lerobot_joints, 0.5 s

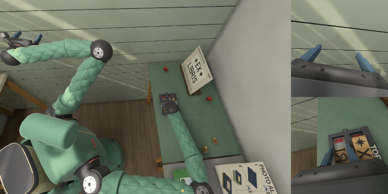R joints 111 48 -118 114 -92 26 13, 793 -91 897, 41 61 -68, 83 -56 0, 41. L joints 129 -7 53 142 121 95 -106, 241 669 1345, 67 74 -7, 73 -67 -10, 110. Torso joints 512. Base. Camera 298 -349 1947, 32 33 -89, 76 -65 4
{"right_j1.pos": 110.9, "right_j2.pos": 47.8, "right_j3.pos": -118.2, "right_j4.pos": 114.0, "right_j5.pos": -92.0, "right_j6.pos": 26.4, "right_j7.pos": 12.7, "right_grip.pos": 37, "left_j1.pos": 128.7, "left_j2.pos": -7.0, "left_j3.pos": 53.4, "left_j4.pos": 142.5, "left_j5.pos": 121.4, "left_j6.pos": 95.3, "left_j7.pos": -105.9, "left_grip.pos": 100, "t1.pos": 511.7, "forward.pos": 0.0, "left.pos": 0.0, "turn_left.pos": 0.0}

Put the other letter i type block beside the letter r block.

{"right_j1.pos": 110.9, "right_j2.pos": 47.8, "right_j3.pos": -118.2, "right_j4.pos": 114.1, "right_j5.pos": -92.0, "right_j6.pos": 26.3, "right_j7.pos": 12.7, "right_grip.pos": 51, "left_j1.pos": 128.7, "left_j2.pos": -7.0, "left_j3.pos": 53.4, "left_j4.pos": 142.5, "left_j5.pos": 121.4, "left_j6.pos": 95.3, "left_j7.pos": -105.9, "left_grip.pos": 100, "t1.pos": 511.8, "forward.pos": 0.0, "left.pos": 0.0, "turn_left.pos": 0.0}
